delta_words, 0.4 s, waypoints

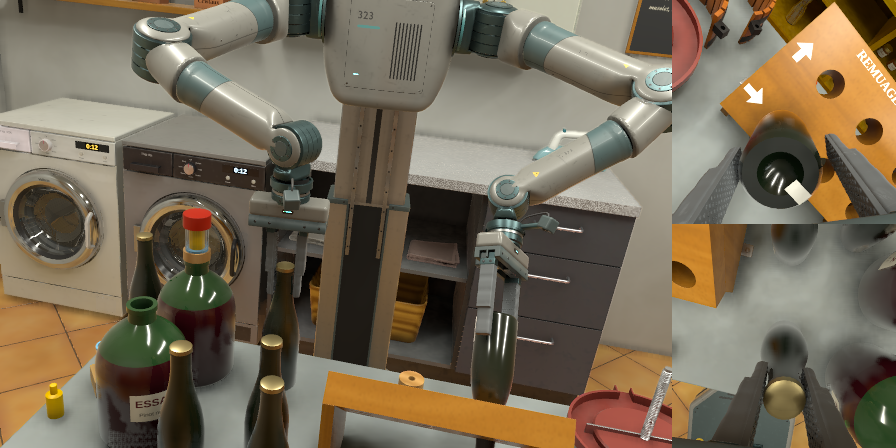R -45 503 946, 0 100 1, -100 0 8, 34. L 323 530 888, -12 74 -67, -65 -57 -51, 85. Base. Camera 744, 3 37 93, 100 -9 0

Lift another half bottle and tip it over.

R right 1 up 172 away 1 tipright 1 close 34 L left 6 up 76 away 66 tipnear 2 cw 7 tipleft 8 B500500500
